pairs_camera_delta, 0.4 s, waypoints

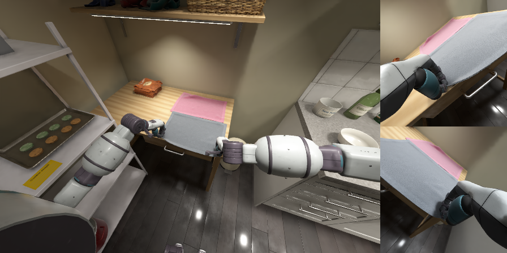R 170 158 757, 0 65 76, 15 -75 64, 0, tips 22 55 149, 30 68 152, 6 67 151. L -200 59 845, 1 64 76, -49 67 -56, 0, tips 22 -55 149, 29 -68 152, 6 -71 153. Base. Head 12 48. Camera 1507, 0 -67 -74

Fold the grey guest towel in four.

R: position x=+1 y=+0 z=+3 rotation rx=-0.2 ry=+0.1 rz=+0.0 thumb thumb_x=+3 thumb_y=+16 thumb_z=-7 index index_x=+0 index_y=-14 index_z=-4 middle middle_x=+1 middle_y=-4 middle_z=-1 | L: position x=+1 y=+0 z=+2 rotation rx=-0.1 ry=+0.0 rz=+0.0 thumb thumb_x=+2 thumb_y=-15 thumb_z=-6 index index_x=+0 index_y=+13 index_z=-4 middle middle_x=+0 middle_y=+8 middle_z=-3 | base forward=+0 left=+0 turn_left=+0.0
